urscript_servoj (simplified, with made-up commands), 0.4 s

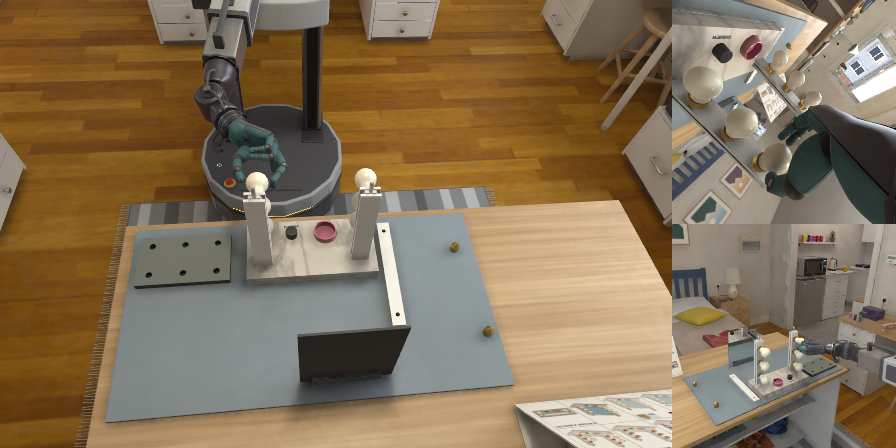R joints 6 81 104 -84 43 -19, 807 50 238, 100 0 6, 1 99 -15, 50, tips 15 15 122, 24 80 123, 6 80 123, -9 31 79, -18 32 70. Torso joints 638. Base. Camera 1414 148 973, -56 6 -83, 4 100 5
servoj([0.1016, 1.4070, 0.104, -1.4731, 0.7436, -0.3332])
rq_move(118)
set_thumb([0.015, 0.015, 0.122])
set_index([0.024, 0.080, 0.123])
set_middle([0.006, 0.080, 0.123])
set_ring([-0.009, 0.031, 0.079])
set_little([-0.018, 0.032, 0.070])
set_torso([0.638])
set_base([0.000, 0.000, 0.0000])

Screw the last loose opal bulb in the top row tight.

servoj([0.0622, 1.4875, 0.106, -2.0211, 0.6566, -0.2914])
set_thumb([0.015, 0.014, 0.122])
set_ring([-0.009, 0.031, 0.078])
set_little([-0.018, 0.032, 0.071])
